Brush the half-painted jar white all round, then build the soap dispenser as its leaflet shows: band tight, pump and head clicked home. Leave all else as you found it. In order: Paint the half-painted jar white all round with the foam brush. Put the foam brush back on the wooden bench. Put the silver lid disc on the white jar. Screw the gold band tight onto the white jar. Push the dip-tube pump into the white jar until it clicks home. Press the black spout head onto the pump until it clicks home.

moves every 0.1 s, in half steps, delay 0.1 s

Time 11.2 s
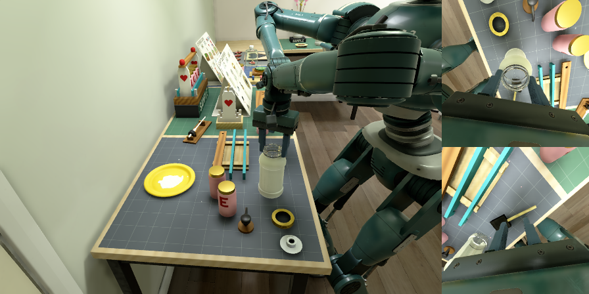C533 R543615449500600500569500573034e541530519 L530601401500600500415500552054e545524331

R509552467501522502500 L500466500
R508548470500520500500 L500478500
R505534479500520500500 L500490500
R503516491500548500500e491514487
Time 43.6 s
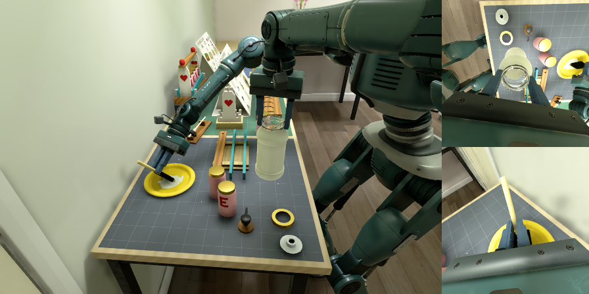C533 R441622410451558435420500560009e523549477 L527574388499600503407498536054e556512318

R506444515488510496500 L502498499499462498500
R512436528477516492500 L500498500500426500500
R517432535473520489500 L498498501500408500500
R518430536470522489500 L500498500500404500500e509474509
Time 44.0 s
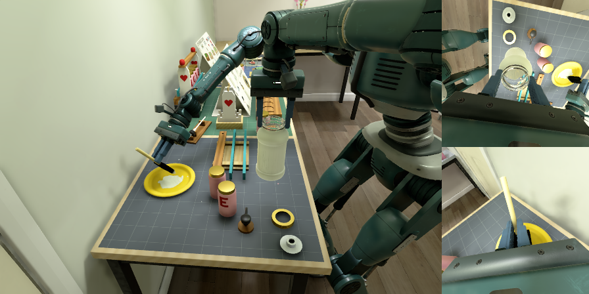C533 R443609415447552433427512567009e525541489 L527574388499600502400499493054e556510319

R518432536470522489500 L500498500500404500500
R517432539470524489500 L500498500500404500500
R520436535470522489500 L498498501500404500500
R523440530469522487500 L497498500500402500500e508472514
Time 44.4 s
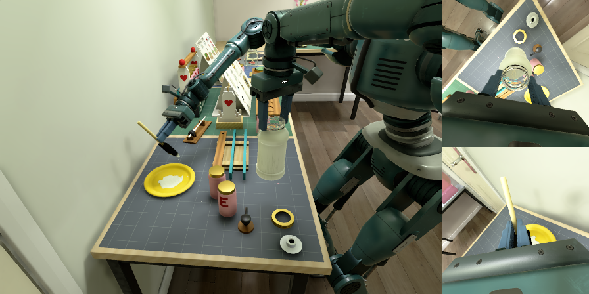C533 R446597422440544433439530574009e532539506 L527574388498600501422499438054e558505321

R530450523468522488500 L499498498498402501500
R536458516468520488500 L499498498498404501500
R542468507469518490500 L500498500500404500500
R549472497469518490500 L499498498500402500500
